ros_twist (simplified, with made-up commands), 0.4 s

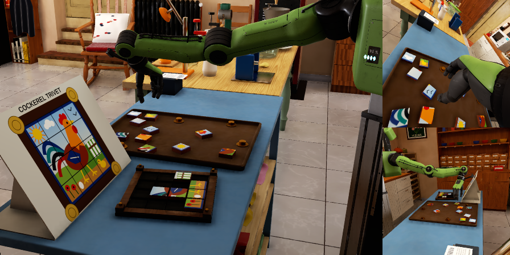R 337 -691 142, 1 4 -100, -96 -27 -2, 55, tips 15 12 124, 24 82 126, 6 82 125, -10 40 66. Base. Camera 1119 537 605, -58 -73 -37, -79 62 1

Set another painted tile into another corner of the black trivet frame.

twist: {linear: {x: 0.000, y: 0.000, z: -0.085}, angular: {x: 0.00, y: 0.00, z: 0.00}}
gripper: {position: 0.055}
thumb: {thumb_x: 0.000, thumb_y: 0.000, thumb_z: 0.000}
index: {index_x: 0.000, index_y: 0.000, index_z: 0.000}
middle: {middle_x: 0.000, middle_y: 0.000, middle_z: 0.000}
ring: {ring_x: 0.000, ring_y: 0.000, ring_z: 0.000}
cmd_vel: {linear: {x: 0.000, y: 0.000}, angular: {z: 0.000}}
